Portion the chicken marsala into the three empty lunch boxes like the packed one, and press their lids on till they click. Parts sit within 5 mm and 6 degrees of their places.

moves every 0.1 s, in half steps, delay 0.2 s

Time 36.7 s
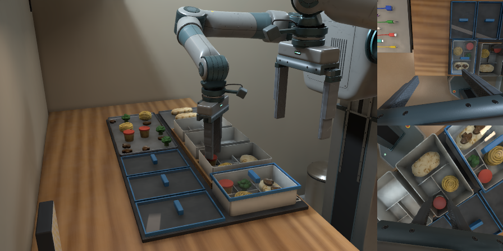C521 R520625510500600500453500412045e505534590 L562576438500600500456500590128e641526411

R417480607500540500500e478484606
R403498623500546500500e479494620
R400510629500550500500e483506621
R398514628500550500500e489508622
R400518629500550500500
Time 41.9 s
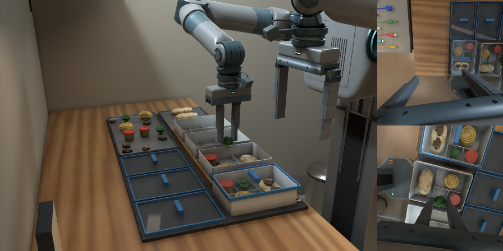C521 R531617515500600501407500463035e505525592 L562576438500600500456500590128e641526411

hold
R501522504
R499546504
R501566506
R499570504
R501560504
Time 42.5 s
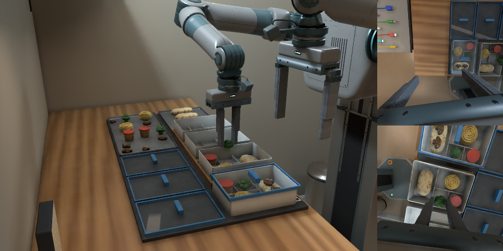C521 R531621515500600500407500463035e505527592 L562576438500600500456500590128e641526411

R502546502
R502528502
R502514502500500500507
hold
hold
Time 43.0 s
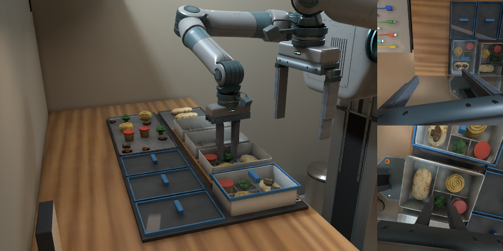C521 R531632515500600500407500463035e504534590 L562576438500600500456500590128e641526411

R500500502
hold
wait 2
R501482504
R501466504
R502446502
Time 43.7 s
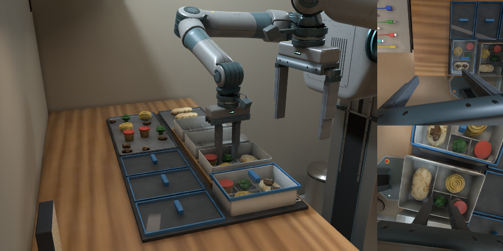C521 R531632515500600500407500463042e504535590 L562576438500600500456500590128e641526411

R499436506
R481434521498508502500e498454528
R459438543498518500500
R428454571500530500500
R405470595500540500500
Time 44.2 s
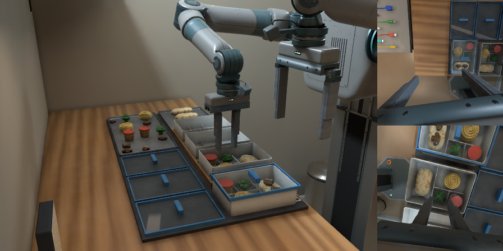C521 R530622516500600500407500464042e504529592 L562576438500600500456500590128e641526411

R392486609500546500500
R387498614500550500500
R385504615500550500500e490508616
R385508615500552500500e496510611
R383508615500552500500e501508606
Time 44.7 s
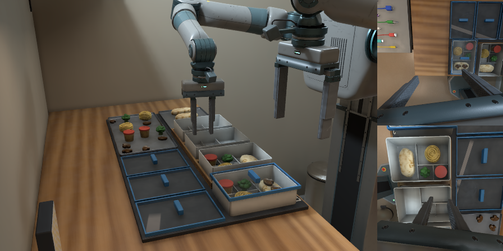C521 R511617534500600499400500492042e501525613 L562576438500600500456500590128e641526411

R383508615500552500500
R384508617502550500500
R382508617502550500500
R385508615502550502500
R385508615500550502500
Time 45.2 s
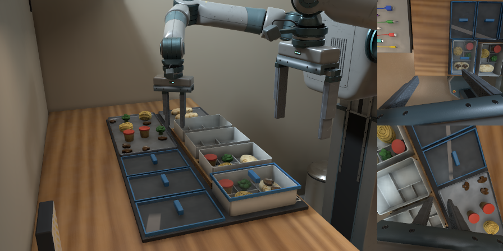C521 R487619556501600500404501527042e501527636 L562576438500600500456500590128e641526411

R385508615500552502500e510518559
R383508615500552500500e510516549
R383508615502552500500e509514537
R383508615502550502500e505516526
R385508615502550502500
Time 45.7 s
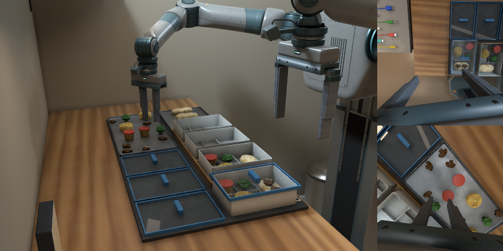C521 R464621579501600499419501558042e503531651 L562576438500600500456500590128e641526411

R385508615502550502500
R385508615500550502500
R385508611500550502500
R392508607500550502500
R403512594502550502500
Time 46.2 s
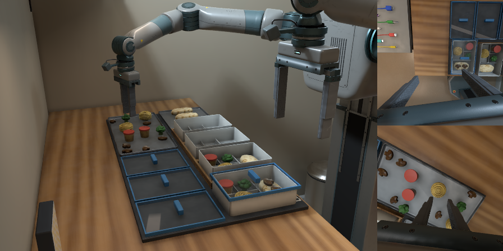C521 R441623601501600499443501582042e504535655 L562576438500600500456500590128e641526411

R421516576502544502500
R441522557502534502500
R466518534502522502500
R484510517
hold
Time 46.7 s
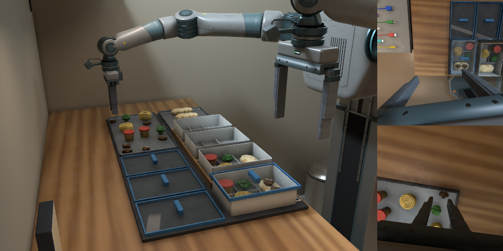C521 R423627618501600499470501595042e502541649 L562576438500600500456500590128e641526411

hold
hold
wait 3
R504496499
hold
R504496499
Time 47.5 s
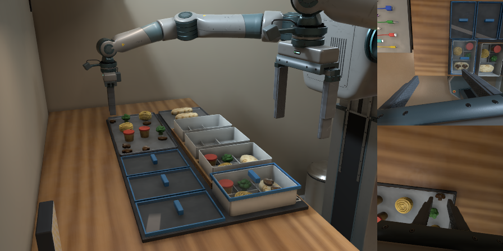C521 R422628619500600500473500596042e501543647 L562576438500600500456500590128e641526411

hold
hold
R502522500
R502544502500498500500
R504558503
R502554502
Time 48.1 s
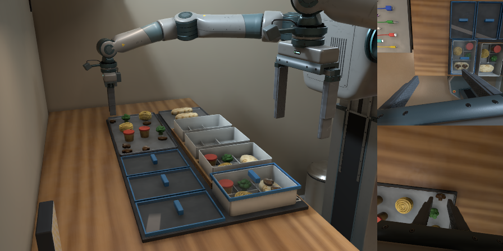C521 R422629619500600500473500596042e501543647 L562576438500600500456500590128e641526411

R504534503
R504518501
hold
R504500501500500500491
hold
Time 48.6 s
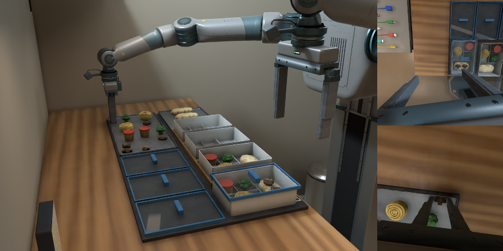C521 R422637619500600500473500596042e501549645 L562576438500600500456500590128e641526411

hold
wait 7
R504482501
R504466501
R504444501
R507432497
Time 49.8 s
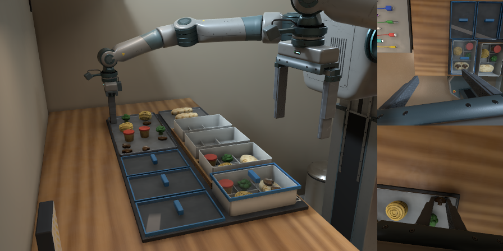C521 R422637619500600500473500596034e501549645 L562576438500600500456500590128e641526411

R526428483e506450520
R549430461
R581444433
R606460413
R623476397
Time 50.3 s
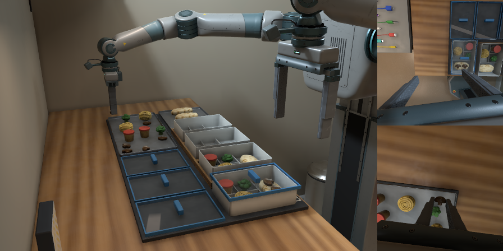C521 R425626617500600500473500596034e502540649 L562576438500600500456500590128e641526411

R630486392
R633492388e504472501
R635494389e500472488
R635496387e495474473
R635496387
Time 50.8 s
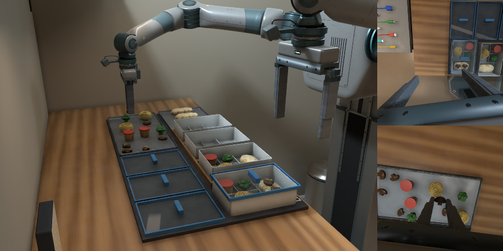C521 R447620598499600500473499596034e505532657 L562576438500600500456500590128e641526411

R634496386
R634498386
R633498388
R633496388498498498500e486482420
R633496388e486480407
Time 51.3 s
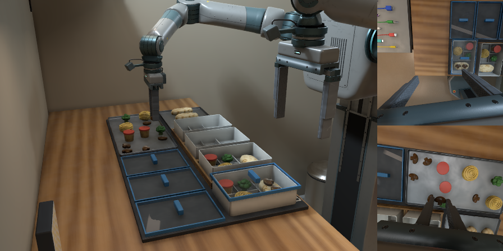C521 R472620575499600500473499596034e504527650 L562576438500600500456500590128e641526411

R633496388
R633496388
R633496390
R633496390e501486374
R633496390e507488367
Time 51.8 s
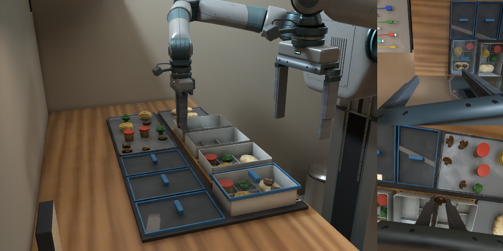C521 R498620553500600500472500596034e501523633 L562576438500600500456500590128e641526411

R633496390
R633496390
R631496390
R630498392
R623500399e543502362
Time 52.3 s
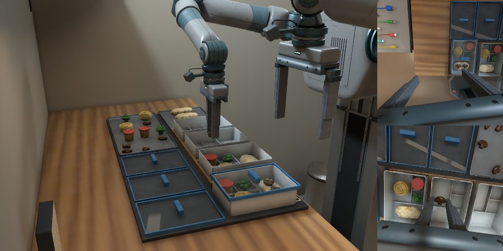C521 R524619530500600500472500596034e503520607 L562576438500600500456500590128e641526411

R613502409498498500500
R593510427
R570516445
R544514466
R522508484
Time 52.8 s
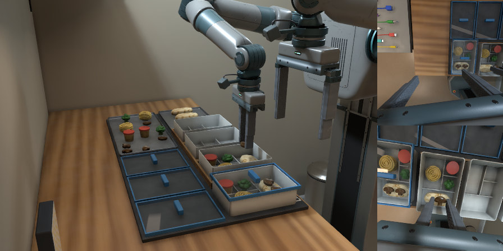C521 R547620511500600500471500596034e511520581 L562576438500600500456500590128e641526411

hold
hold
hold
hold
hold
hold
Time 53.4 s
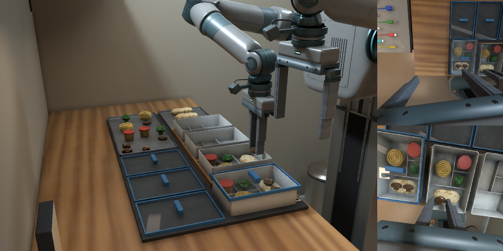C521 R552622506500600500471500596034e513522575 L562576438500600500456500590128e641526411

R499498504
hold
R499498504
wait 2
R500524502500502500500
R500546502
R502558502500504500500
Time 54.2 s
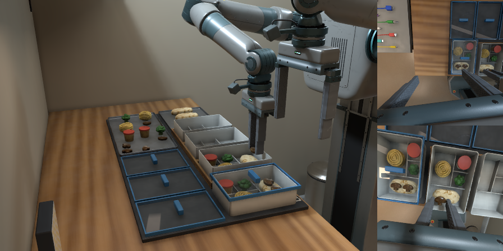C521 R552622506500600500471500596034e513522575 L562576438500600500456500590128e641526411

R502552500
R502534502
R502520502500500500505
hold
hold
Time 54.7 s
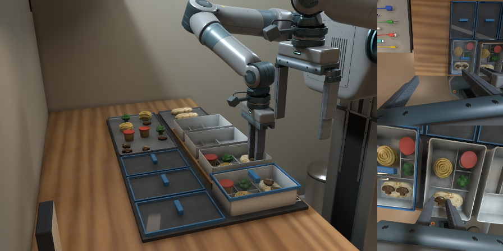C521 R552631506500600500473500596035e513528573 L562576438500600500456500590128e641526411

hold
R502498502
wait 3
R502484502
R502468502
R502448502
R497436505500498502500
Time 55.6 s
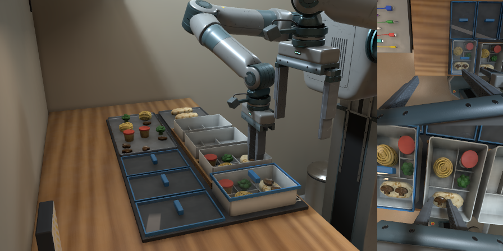C521 R552631506500600500473500596039e513529573 L562576438500600500456500590128e641526411

R477432514500490502500
R450434526500480500507
R414452544500466500500
R384472558500454500500e462494596
R366492568500446500500
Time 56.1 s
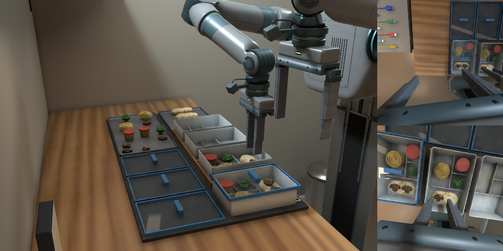C521 R549620507500600500469500595040e512522577 L562576438500600500456500590128e641526411

R357504571500442500500
R356512573500442500500
R355516572500440500500
R354518574500440500500
R354518574502440502500
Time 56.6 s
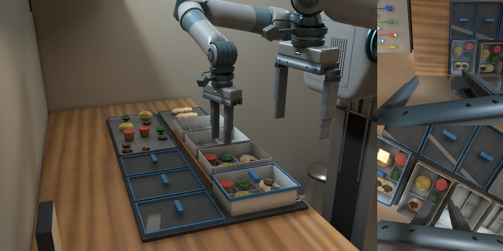C521 R524618519500600500438501579046e504523598 L562576438500600500456500590128e641526411

R354518574502442502500
R355518572500442502488e490530561
R355518572500440502500
R355518572500440502500
R366522568500440502500
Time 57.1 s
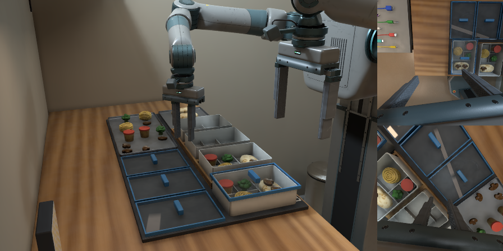C521 R495622533501600500412500548034e500530614 L562576438500600500456500590128e641526411

R379526563500442502500
R404530550500450502500
R431534537500460502500
R461526523500474502500
R481516512
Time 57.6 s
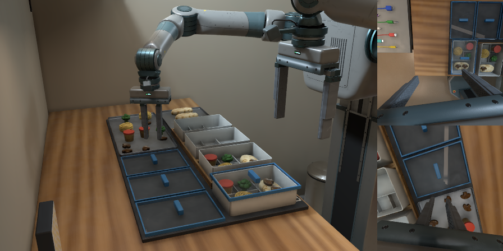C521 R469627545501600500401501511034e499537622 L562576438500600500456500590128e641526411

hold
hold
hold
hold
R502516502
R502532500
